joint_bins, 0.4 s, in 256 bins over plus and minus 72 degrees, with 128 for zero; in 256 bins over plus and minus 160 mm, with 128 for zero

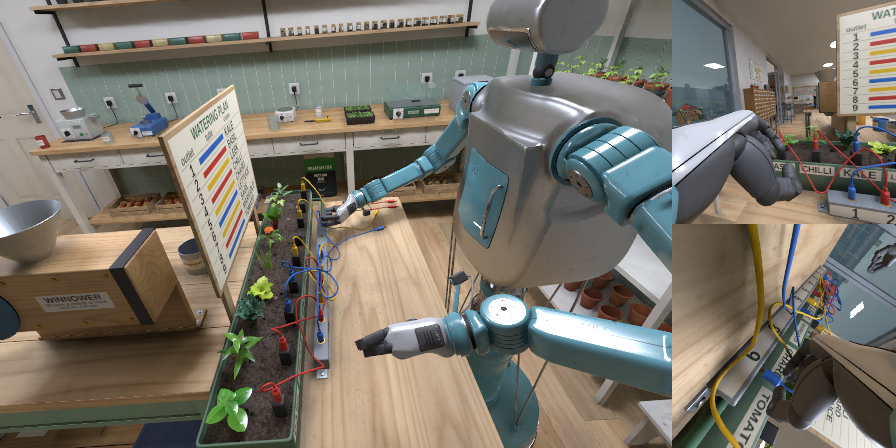R joints 9 40 -29 97 -10 -1 -35, 547 -258 73, 95 -21 -21, 21 98 0, 9, tips 18 30 107, 18 64 108, 7 44 74. L joints -28 70 -1 130 -28 -35 133, 443 334 171, 63 -43 -65, -76 -50 -41, 12, tips 17 -28 106, 17 -66 108, 6 -44 74. Torso joints 380. Base. Camera 481 696 652, 1 -84 -54, -100 3 -7

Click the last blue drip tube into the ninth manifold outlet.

129 128 127 127 128 128 128 17 128 131 127 128 126 127 128 128 128 128 128 128 128 128 128 128 33 128 128 128 128 128 128 128 128 128 128 128 128 128
